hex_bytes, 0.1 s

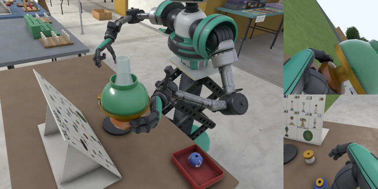R -160 455 990, 32 81 -50, -84 0 -54, 79, tips 15 -1 125, 24 94 126, 6 94 126, -10 40 66, -22 39 59. L -20 374 460, -92 -5 -39, -39 -4 92, 80, tips 13 3 125, 23 -91 126, 5 -93 125, -8 -30 78, -22 -42 51. Base. Camera 618, 3 55 84, 100 -5 0

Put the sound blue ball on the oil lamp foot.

7D17FF83A8008008002C2800800800800800800800800800800800800800800800800800800800800800525800800800800800800800800800800800800800800800800800800
